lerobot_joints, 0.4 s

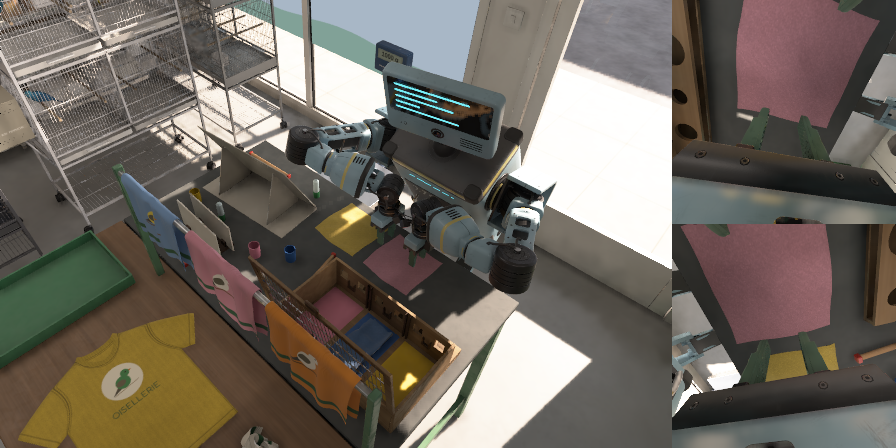R joints 135 22 -98 135 97 -79 24, 304 -57 79, 0 1 -100, 100 -4 0, 41. L joints 137 26 -99 137 97 -79 18, 309 75 80, 1 0 -100, -100 3 -1, 41. Torso joints 337. Base. Camera 1199 561 1242, -51 -48 -72, -69 73 0
{"right_j1.pos": 135.5, "right_j2.pos": 22.4, "right_j3.pos": -97.9, "right_j4.pos": 135.4, "right_j5.pos": 96.7, "right_j6.pos": -78.7, "right_j7.pos": 24.0, "right_grip.pos": 37, "left_j1.pos": 136.6, "left_j2.pos": 25.6, "left_j3.pos": -99.0, "left_j4.pos": 136.9, "left_j5.pos": 97.0, "left_j6.pos": -78.9, "left_j7.pos": 17.9, "left_grip.pos": 37, "t1.pos": 337.4, "forward.pos": 0.0, "left.pos": 0.0, "turn_left.pos": 0.0}

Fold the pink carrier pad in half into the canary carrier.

{"right_j1.pos": 130.9, "right_j2.pos": 20.9, "right_j3.pos": -102.8, "right_j4.pos": 136.2, "right_j5.pos": 89.0, "right_j6.pos": -77.0, "right_j7.pos": 26.1, "right_grip.pos": 37, "left_j1.pos": 131.8, "left_j2.pos": 24.2, "left_j3.pos": -103.9, "left_j4.pos": 137.8, "left_j5.pos": 88.9, "left_j6.pos": -77.1, "left_j7.pos": 21.9, "left_grip.pos": 37, "t1.pos": 337.5, "forward.pos": 0.0, "left.pos": 0.0, "turn_left.pos": 0.0}
